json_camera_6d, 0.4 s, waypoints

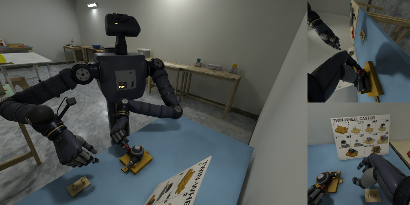R -212 191 492, 50 60 63, 50 40 -77, 16, tips 15 25 124, 15 69 126, 7 43 74, -10 40 66, -22 39 60. L -140 210 659, 48 87 -11, 58 -22 79, 0, tips 14 -34 124, 17 -50 125, 7 -45 66, -10 -42 60, -21 -41 54. Base. Camera 549, 5 -90 -44
{"right": {"position": [-0.212, 0.191, 0.492], "rotation": [0.713, -0.694, 0.098, 0.495, 0.400, -0.771], "gripper": 0.016, "thumb": [0.015, 0.025, 0.124], "index": [0.015, 0.069, 0.126], "middle": [0.007, 0.043, 0.074], "ring": [-0.010, 0.040, 0.066], "little": [-0.022, 0.039, 0.060]}, "left": {"position": [-0.140, 0.210, 0.659], "rotation": [-0.661, 0.441, 0.607, 0.576, -0.220, 0.787], "gripper": 0.000, "thumb": [0.014, -0.034, 0.124], "index": [0.017, -0.050, 0.125], "middle": [0.007, -0.045, 0.066], "ring": [-0.010, -0.042, 0.060], "little": [-0.021, -0.041, 0.054]}, "base": [0.000, 0.000, 0.000]}

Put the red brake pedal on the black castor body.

{"right": {"position": [-0.212, 0.191, 0.492], "rotation": [0.713, -0.694, 0.099, 0.495, 0.400, -0.771], "gripper": 0.016, "thumb": [0.015, 0.024, 0.124], "index": [0.015, 0.069, 0.126], "middle": [0.007, 0.044, 0.074], "ring": [-0.010, 0.040, 0.065], "little": [-0.021, 0.039, 0.059]}, "left": {"position": [-0.140, 0.216, 0.662], "rotation": [-0.665, 0.453, 0.593, 0.560, -0.223, 0.798], "gripper": 0.000, "thumb": [0.016, -0.042, 0.122], "index": [0.018, -0.047, 0.124], "middle": [0.007, -0.044, 0.066], "ring": [-0.010, -0.042, 0.059], "little": [-0.021, -0.041, 0.053]}, "base": [0.000, 0.000, 0.000]}
